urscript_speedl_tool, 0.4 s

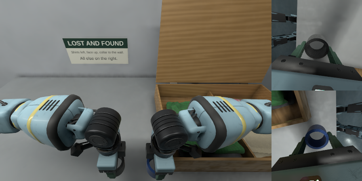R 74 465 168, -1 100 1, 1 1 -100, 71. L -75 466 173, 0 100 0, 0 0 100, 71. Base. Head 0 40. Camera 605, 0 64 77, 100 0 0

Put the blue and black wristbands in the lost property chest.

speedl(in_tool([-0.001, -0.005, -0.115, 0.00, 0.00, 0.00]), a=5) # right
rq_move(98) # right
speedl(in_tool([0.000, 0.023, -0.118, 0.00, 0.00, 0.00]), a=5) # left
rq_move(94) # left
set_base([0.000, 0.000, 0.000])
set_head([0.00, 0.00])
